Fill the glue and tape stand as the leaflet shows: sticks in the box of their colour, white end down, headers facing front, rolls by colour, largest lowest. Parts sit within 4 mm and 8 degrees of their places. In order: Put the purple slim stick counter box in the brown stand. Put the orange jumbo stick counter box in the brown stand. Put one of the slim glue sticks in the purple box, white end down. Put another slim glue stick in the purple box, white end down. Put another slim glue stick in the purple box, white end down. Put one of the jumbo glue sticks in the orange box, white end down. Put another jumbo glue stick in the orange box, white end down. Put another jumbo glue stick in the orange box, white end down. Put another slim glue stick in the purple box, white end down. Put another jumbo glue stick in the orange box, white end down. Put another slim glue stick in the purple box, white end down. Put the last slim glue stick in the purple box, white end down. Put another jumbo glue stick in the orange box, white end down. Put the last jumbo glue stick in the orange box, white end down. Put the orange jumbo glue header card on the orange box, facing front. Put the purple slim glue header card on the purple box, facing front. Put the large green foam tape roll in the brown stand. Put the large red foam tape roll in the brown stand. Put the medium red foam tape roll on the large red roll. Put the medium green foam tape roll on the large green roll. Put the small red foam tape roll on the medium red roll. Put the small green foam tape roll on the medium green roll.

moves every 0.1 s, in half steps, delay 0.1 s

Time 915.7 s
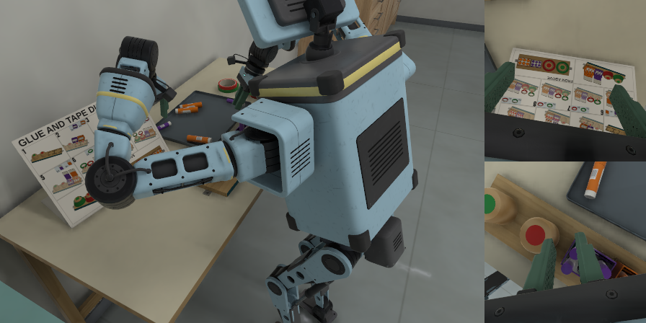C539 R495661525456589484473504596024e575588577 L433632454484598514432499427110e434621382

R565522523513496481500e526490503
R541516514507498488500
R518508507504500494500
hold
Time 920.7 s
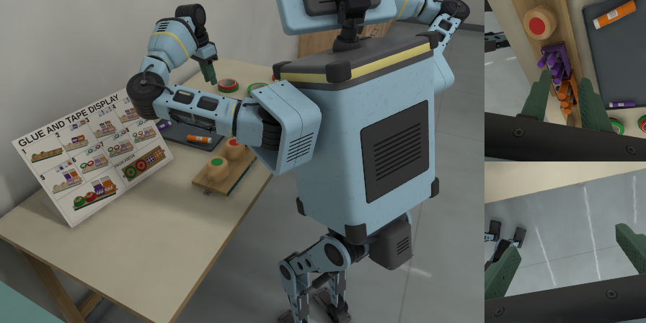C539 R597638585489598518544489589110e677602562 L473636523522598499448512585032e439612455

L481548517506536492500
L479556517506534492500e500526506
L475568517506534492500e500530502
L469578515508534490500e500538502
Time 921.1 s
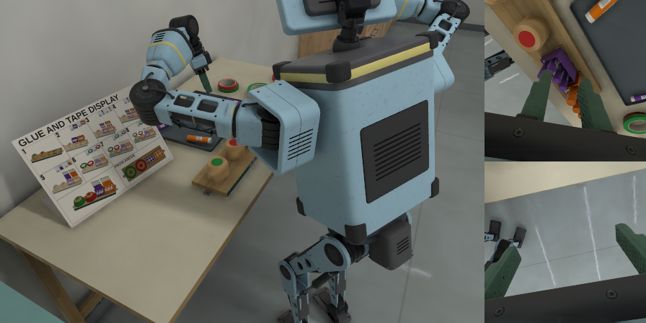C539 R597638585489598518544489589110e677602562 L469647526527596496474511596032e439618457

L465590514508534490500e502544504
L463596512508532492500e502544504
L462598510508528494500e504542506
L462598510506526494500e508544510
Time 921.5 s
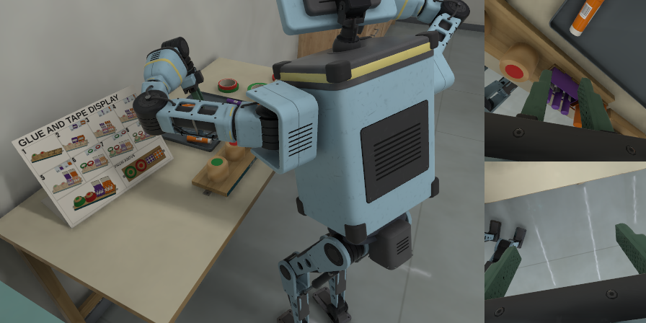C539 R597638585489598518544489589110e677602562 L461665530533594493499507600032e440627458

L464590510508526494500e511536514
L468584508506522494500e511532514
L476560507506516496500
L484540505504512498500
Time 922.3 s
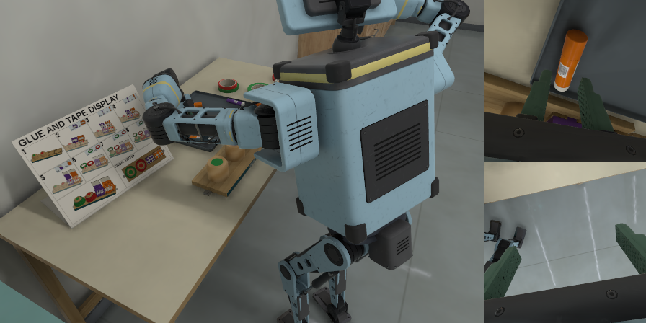C539 R597638585489598518544489589110e677602562 L452691533538592491524500597032e443637462

L510512500
L520526499500498500500
L518536499
L510538500
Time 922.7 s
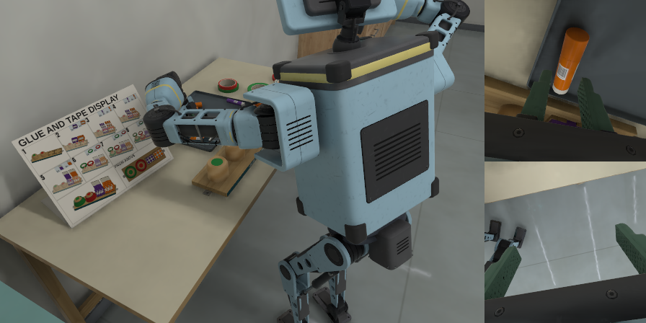C539 R597638585489598518544489589110e677602562 L454695533538592491523500597032e443639461

L506536500
L502530500
L500516500
hold
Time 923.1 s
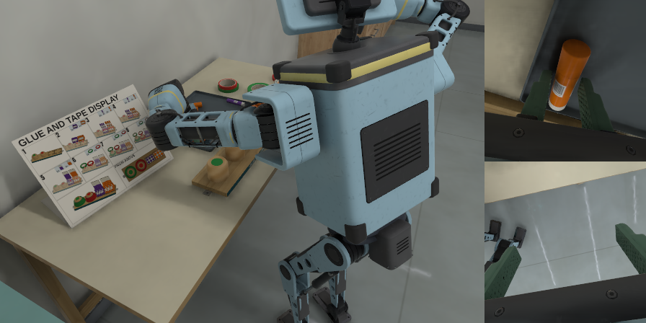C539 R597638585489598518544489589110e677602562 L455702533538592491523500597032e444643462

hold
L500500500500500500496
hold
L500500500500500500496
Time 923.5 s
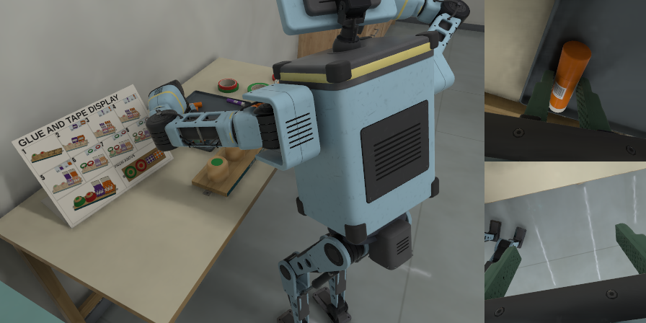C539 R597638585489598518544489589110e677602562 L455702533538592491523500597028e444643462

hold
L500500500500500500496
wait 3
L500480500
L502456500502500500500
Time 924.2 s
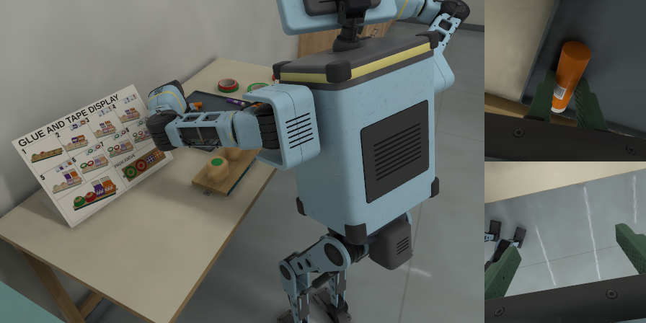C539 R597638585489598518544489589110e677602562 L455702533538592491523500597024e444643462

L502430502506502502500e485464489
L506414504508504504500
L514404507516508509500
L524404509525512515500
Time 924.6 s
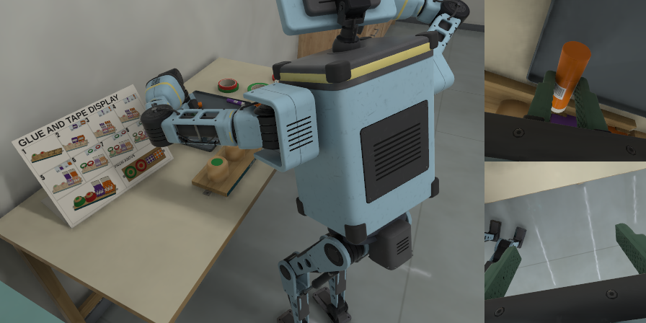C539 R597638585489598518544489589110e677602562 L456688533536593494524497597024e441636459

L533412510527514517500
L539422512527514519500
L545434514527514519500
L551446514527514519500e496474492
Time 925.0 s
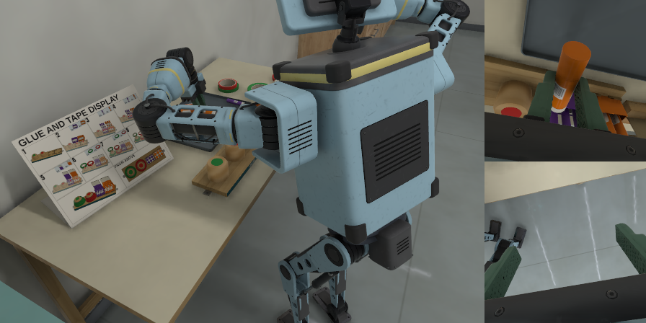C539 R597638585489598518544489589110e677602562 L463669535523597510535482592024e439629454

L557456513527514521500
L559464513527514521500
L563472513525514521500
L565478515525514523500
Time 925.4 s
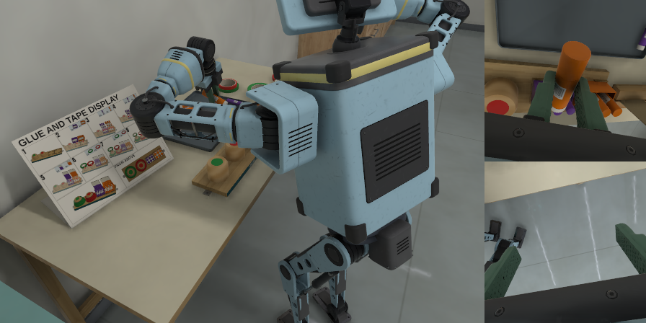C539 R597638585489598518544489589110e677602562 L475659538510595528548471583024e438625454

L569484515523514525500
L571490515523514525500
L573494515523514525500
L573498515521512527500
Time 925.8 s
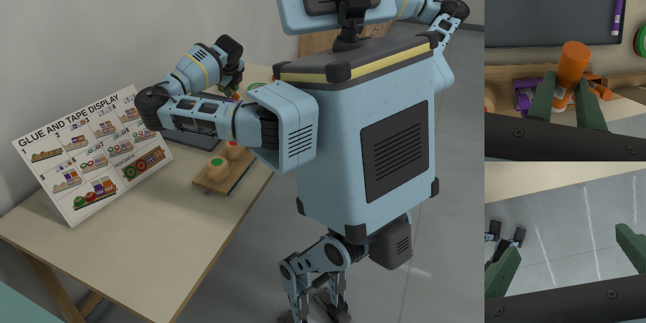C539 R597638585489598518544489589110e677602562 L490655541496589545562467571024e441624461

L571500513521512527500
L569504513521512527500e535490564
L565508513521512529500
L563510511521510531500
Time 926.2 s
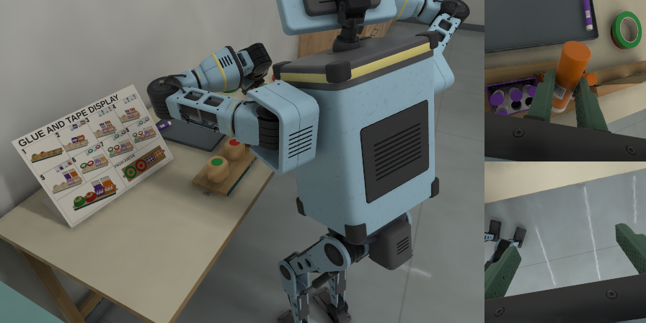C539 R597638585489598518544489589110e676602563 L505655544484578560575470559024e447622475

L559514511519510529500
L555520511519510529500
L551526510519508531500
L544532508517508531500
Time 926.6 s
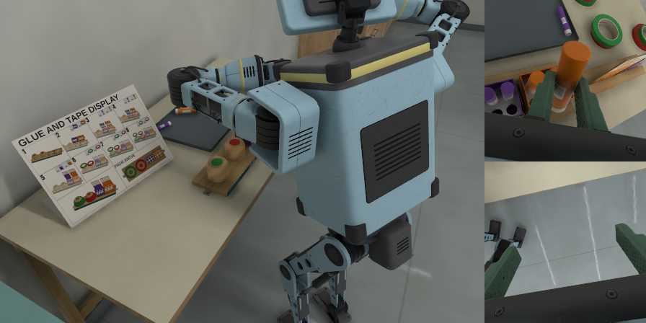C539 R597638585489598518544489589110e676602563 L518659547472563573585480549024e458623490

L536542506517506531500
L528552509517506531500
L509556526513504523500
L490556543507502514500
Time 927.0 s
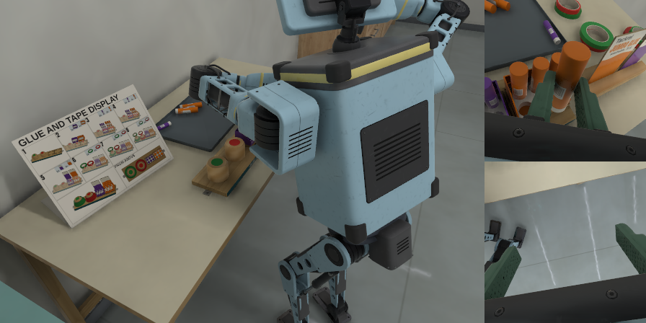C539 R597638585489598518544489589110e676602563 L527668548463544582590495543024e472627501

L484544543502502506500
L485526531
L491512514500500500500
hold
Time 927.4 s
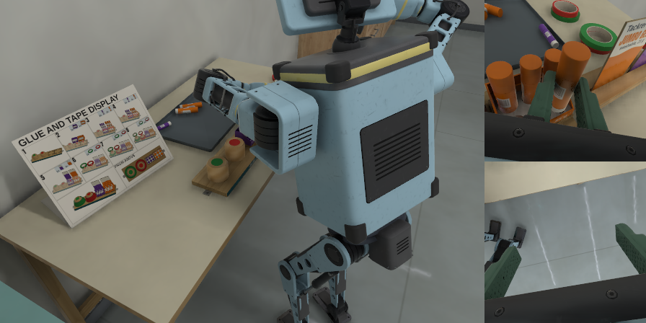C539 R597638585489598518544489589110e676602563 L524677557461539583591500542024e474630502

hold
hold
L502504504
L502508508
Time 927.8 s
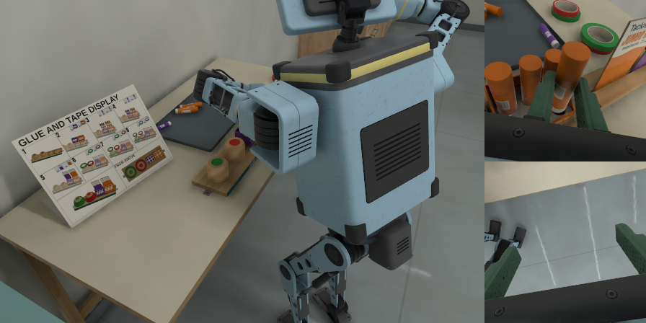C539 R597638585489598518544489589110e677602562 L524678557461539583590500543024e474630502

L502508508500500502500
L502508506
L500508504
L500508502
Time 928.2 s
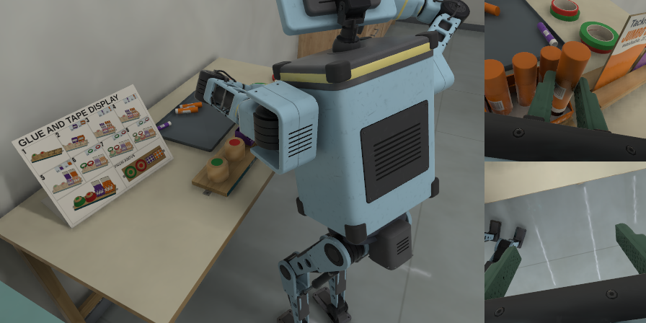C539 R597638585489598518544489589110e677602562 L524680559460539583590500543024e475631502

L500508502
L500510500
L500510500
L502508500
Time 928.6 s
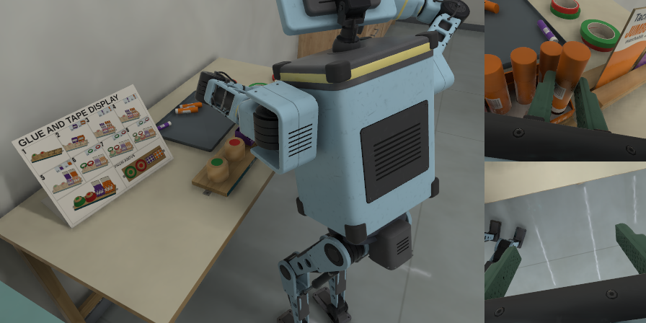C539 R597638585489598518544489589110e677602562 L524682559460539583590500543024e475632502

L502508500
L500508500
hold
hold
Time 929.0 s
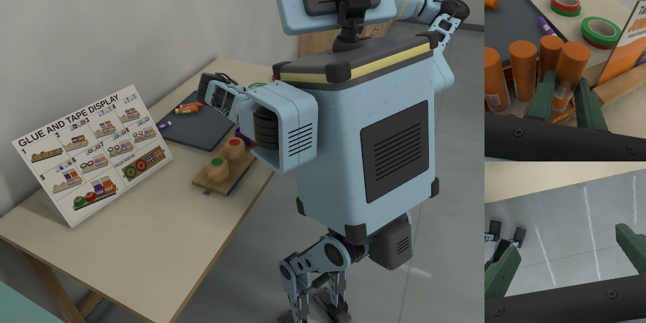C539 R597638585489598518544489589110e677602562 L524684559460539583590500543024e476634502

hold
L500506500
L500514500
L500516498e506504502
L500514498
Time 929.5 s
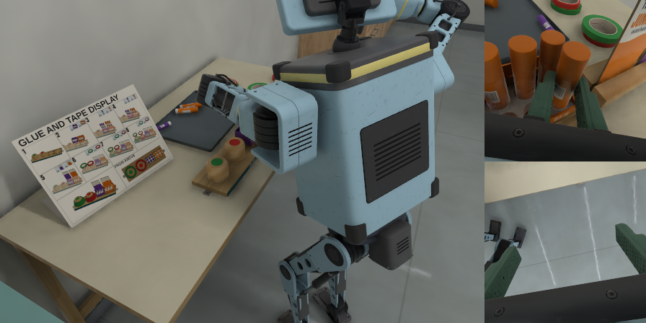C539 R597638585489598518544489589110e677602562 L524685559460539583590500543024e476634502

L500508500
L500508500500500500510
L500504500500500500507
hold
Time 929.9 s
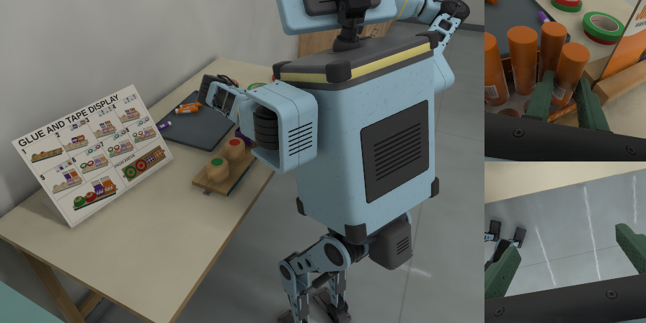C539 R597638585489598518544489589110e677602562 L524687559460538583590500543031e477635502

hold
hold
hold
L502480496
L504458492
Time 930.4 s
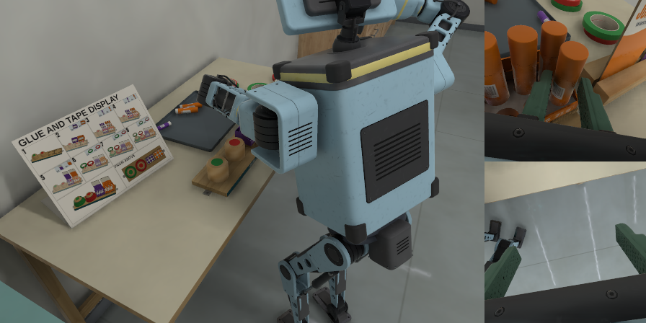C539 R597638585489598518544489589110e677602562 L524687559460539583590500543031e477635502

L507440488
L507430484
L497432480492500496500
L485442477484498493500
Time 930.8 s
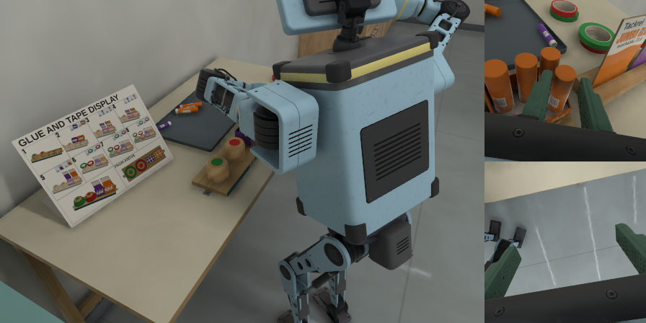C539 R597638585489598518544489589110e677602562 L526675556461539583591500542031e475629503

L471464475475498487500
L461488476469500485500
L457498476467500484500
L457498476465500484500
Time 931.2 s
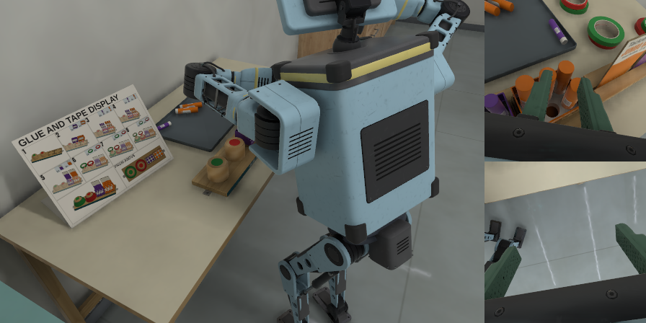C539 R597638585489598518544489589110e677602562 L520667551464556575590500543031e465622496

L457498476465500484500
L459498476465500484500
L459498474465498484500
L457496474467498484500
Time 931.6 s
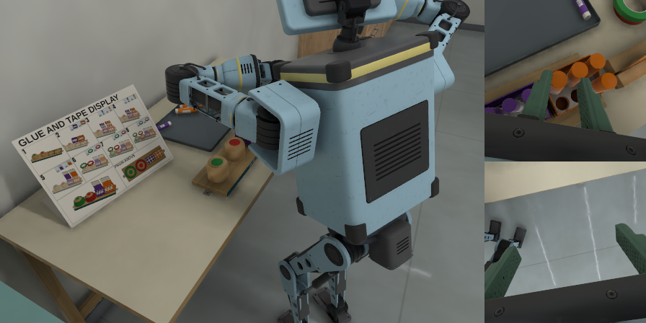C539 R597638585489598518544489589110e677602562 L511666545473577558591500542031e454619485

L461496476469500485500
L465496480471500487500
L475496483478500491500
L483498489486500493500
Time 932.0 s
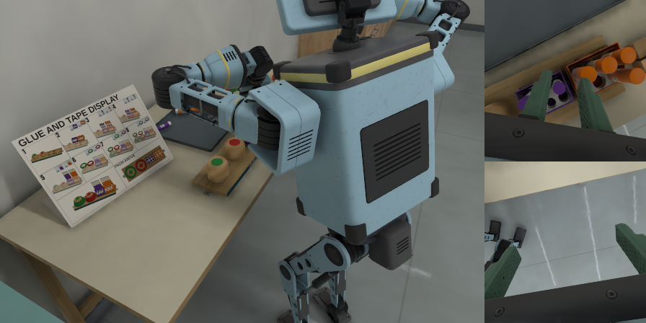C539 R597638585489598518544489589110e677602562 L502666540482591538591500542031e448617476

L492498494
hold
L500500500498500500500
hold
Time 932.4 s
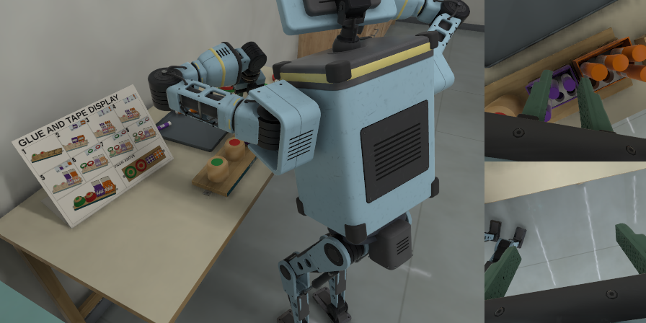C539 R597638585489598518544489589110e677602562 L500665538486594532591500542031e447617474

hold
hold
B500499503
B500496507
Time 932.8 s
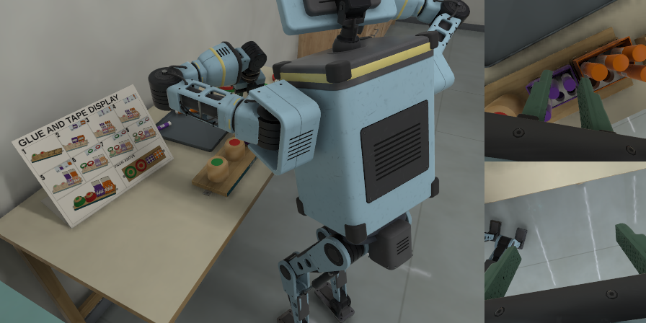C539 R597638585489598518544489589110e677602562 L500665539486594531591500542031e447617474

B499493513
B499490518
B498487523
B498484527
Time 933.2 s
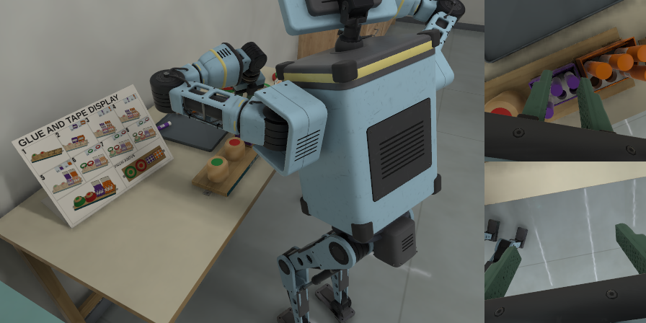C539 R595638587488598517540489591110e675602567 L499665536484594530589500546031e449617471

B498482532
B498480537
B498477542
B498475546
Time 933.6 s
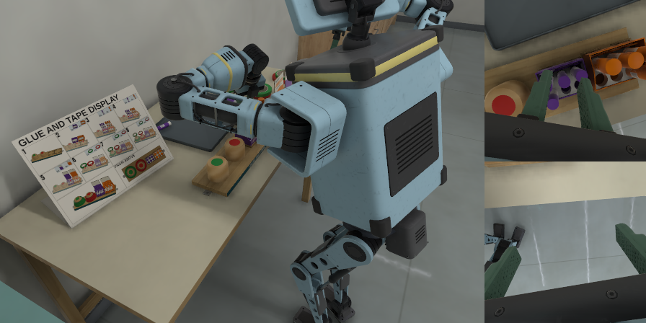C539 R588638592486598516531489595110e671602580 L499665532481594529583500555031e455617462

B498473549
B498470553
B497468556
B497467559
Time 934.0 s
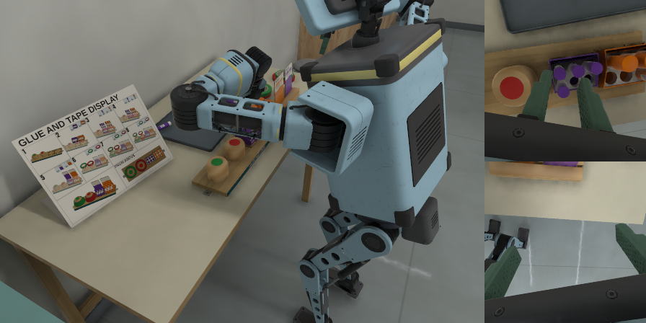C539 R578638598484598513515489598110e662602598 L499665524477594525574500568031e466617449

B498466562
B498465565
B497463567
B497462568
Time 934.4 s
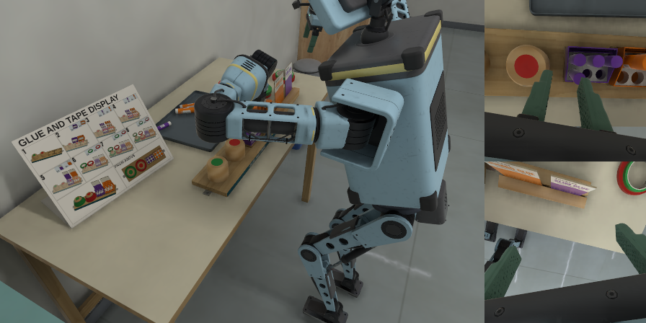C539 R563638603482598510496489599110e646602619 L500665516472594520559500581031e482617436

B497461569
B498461570
B498461571
B498461571
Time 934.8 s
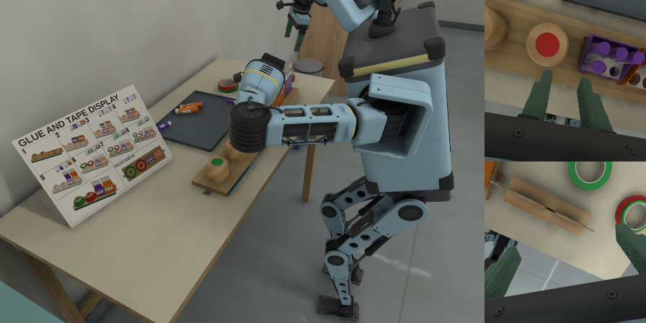C539 R547638606480598506475489596110e625602638 L504665507469594514541500591031e504617425

B497461571
B497461570
B497461569
B498462568
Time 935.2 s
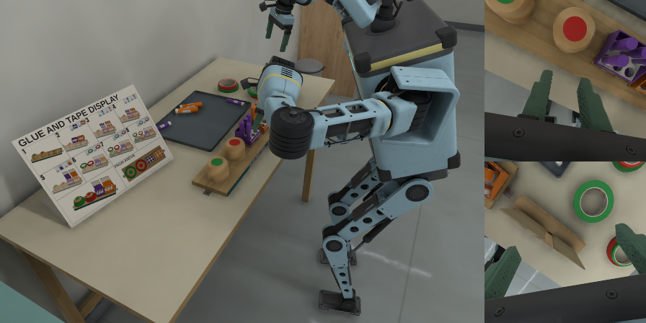C539 R531638604479598501455489589110e599602653 L510665498466594507520500598031e527617418

B498464566
B497465564
B497466561
B497467559
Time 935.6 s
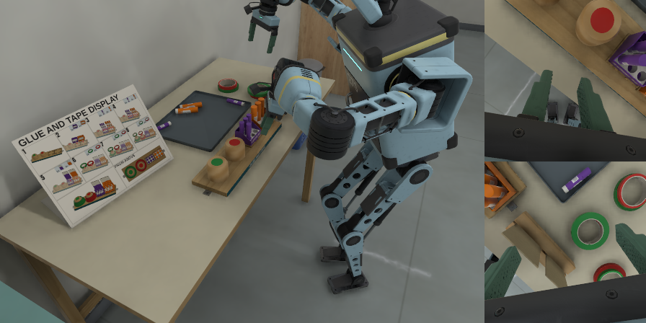C539 R515638600479598497438489578110e572602661 L517665492466594500500500600031e550617417

B498469555
B498471552
B498474548
B498476544
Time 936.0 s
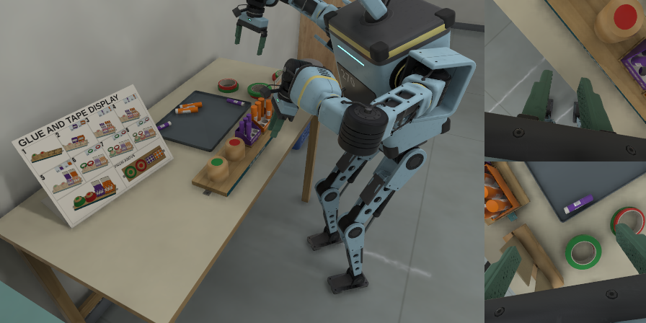C539 R504638594480598494426489566110e549602664 L523665488466594494483500599031e569617419

B498478540
B498480536
B498483531
B498486526
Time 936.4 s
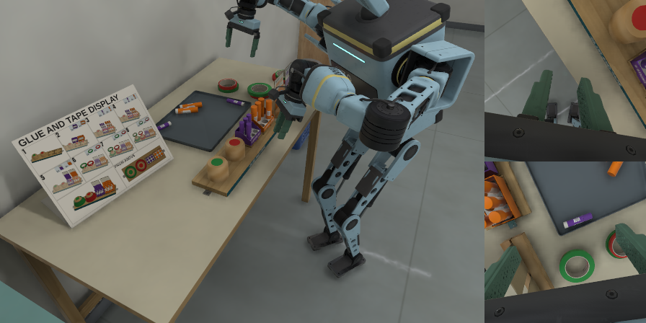C539 R496638589481598491419489557110e532602663 L528665485467594490472500596031e582617423

B498488521
B499491516
B500494511
B500497506
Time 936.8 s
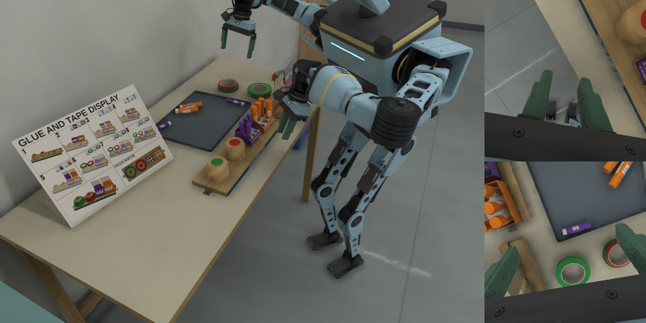C539 R493638586482598490415489552110e523602662 L531665485468594488466500594031e589617426

hold
hold
hold
hold
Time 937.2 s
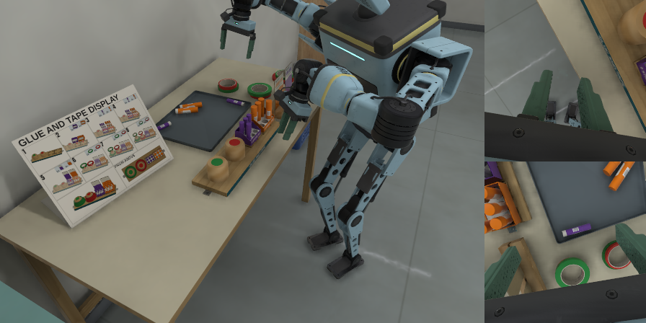C539 R492638585482598490415489551110e521602662 L531665484468594488465500594031e590617426

hold
R498516504504500498496 L509492488
R496536510508500494500 L523484473500500498500
R497556516512500489496 L536476456502500496500
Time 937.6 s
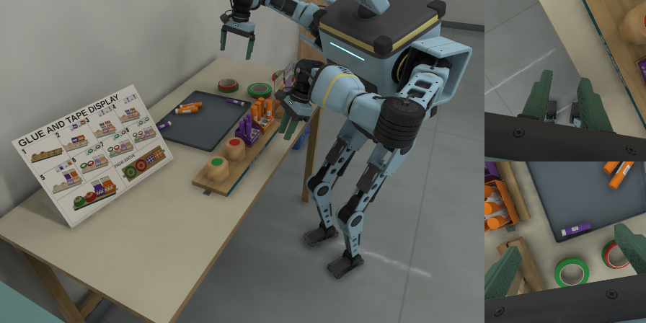C539 R492640586483598492415489551106e521602662 L532664482468594488465500594031e592616425

R495570520513500487500 L543470444502500494500
R493582524515500485496 L551464436502500494500
R491590526517500485500e487516489 L555462431500500494500
R491592526519500485497e483512485 L557462429500500494500
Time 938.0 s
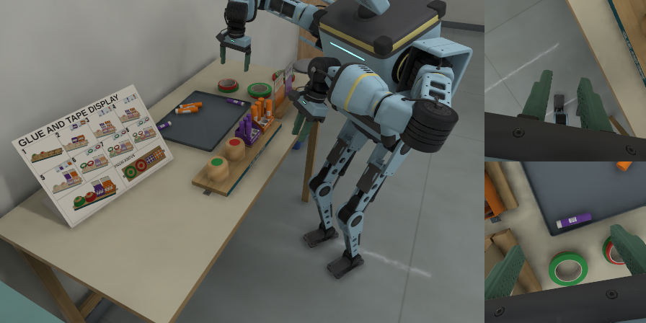C539 R491657591493600503414493550099e519606661 L542657470472595489465500594031e605614418

R493592526519498483500e481516481 L557460429502500494500
R493592526517500483500e479516479 L559460429502500494500
R493590524517500485500e477514473 L557460429502498494540
R493580524515500485500 L557462429502498492540
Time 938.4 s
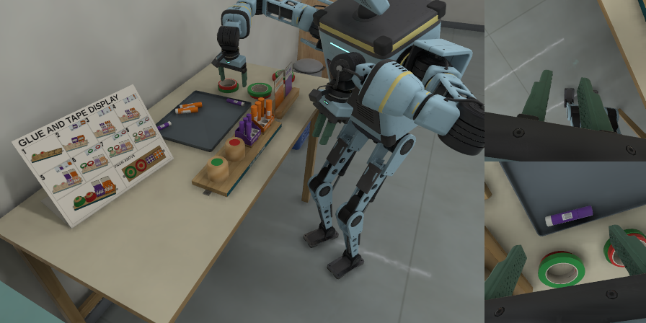C539 R489677596506598517413497550096e515609657 L555648454475596490465501594031e625612412

R493568520513500487500 L555460429500500494540
R497552514512498491500 L551466436500500494540
R498534508508498496500 L545470446500500494540
R498516504502500498500 L534478458500500496532
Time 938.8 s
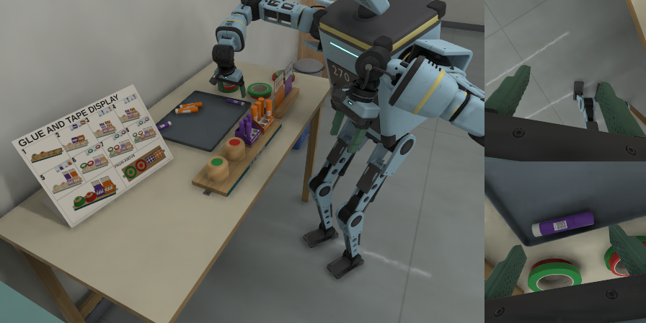C539 R488691600514595526413499549096e510613651 L567640439480597490465502594085e642612411

L521484473
L509492486500498498500
hold
hold
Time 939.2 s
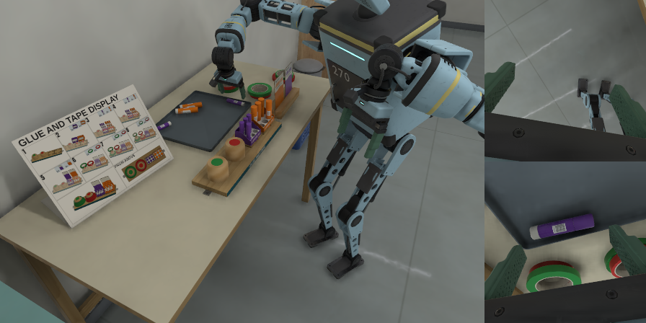C539 R488692601515595527413500549096e510614650 L571637434481598490465503594110e647612412

hold
R506514506
R513528511e504522510
R513538511 Le506494500
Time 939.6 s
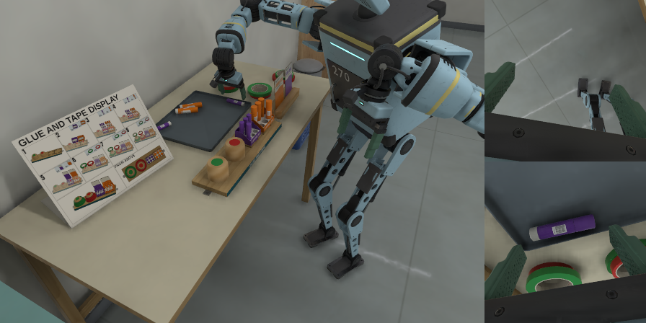C539 R488694601515595527413500549096e510614651 L571637434481598490465503593110e647612412

R508540508
R504536502
R502532500
R500516500
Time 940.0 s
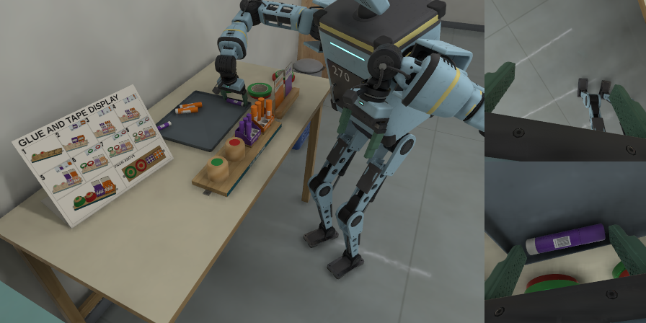C539 R490702603515595527413500549096e510618651 L571637434481598490465503593110e648611412

hold
R500500500
R500500500500498500497
hold
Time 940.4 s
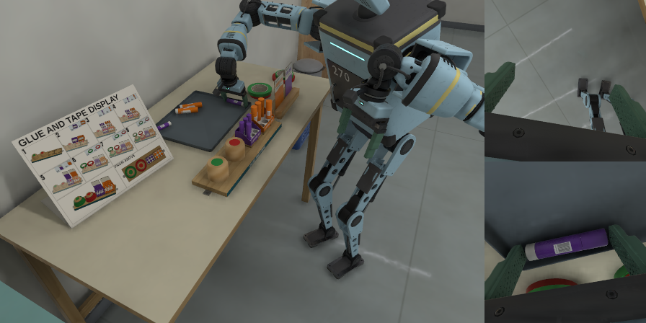C539 R490703603515595527413500549096e510619651 L571637434481598490465503593110e648611412

R500500500500500500497
hold
R500500500500500500497
hold
